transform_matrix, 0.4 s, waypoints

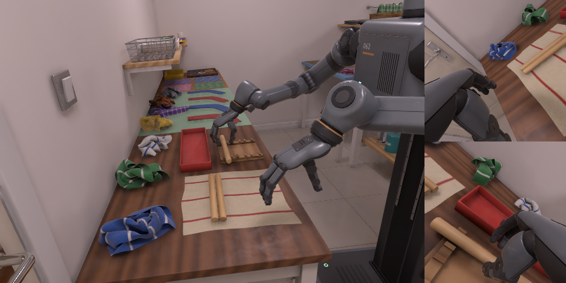R 565 -255 859, 0 0 -100, 100 3 0, 35, tips 17 21 123, 26 73 125, 6 73 124, -15 74 121. L 456 269 962, -1 1 -100, -100 1 1, 96, tips 17 13 122, 29 -106 123, 6 -107 125, -18 -107 121. Base. Camera 632 783 1325, -1 -91 -41, -100 5 -8
right matrix: -0.030 1.000 -0.002 0.565 1.000 0.030 -0.004 -0.255 -0.004 -0.002 -1.000 0.859; gripper: 0.035; thumb: 0.017 0.021 0.123; index: 0.026 0.073 0.125; middle: 0.006 0.073 0.124; ring: -0.015 0.074 0.121
left matrix: -0.009 -1.000 -0.009 0.456 -1.000 0.009 0.008 0.269 -0.008 0.009 -1.000 0.962; gripper: 0.096; thumb: 0.017 0.013 0.122; index: 0.029 -0.106 0.123; middle: 0.006 -0.107 0.125; ring: -0.018 -0.107 0.121
base: 0.000 0.000 0.000

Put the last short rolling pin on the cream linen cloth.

right matrix: -0.030 1.000 -0.001 0.566 1.000 0.030 -0.005 -0.255 -0.005 -0.001 -1.000 0.855; middle: 0.006 0.074 0.124
